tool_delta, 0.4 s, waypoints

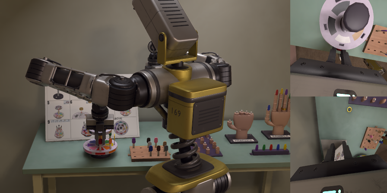R 58 542 1810, 0 100 0, 41 0 -91, 24. L -169 683 1482, -2 99 17, 100 0 10, 16. Base. Camera 774, 1 31 95, 100 -3 0

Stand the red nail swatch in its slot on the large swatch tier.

R500500500 L499500510500500500498 B500500500
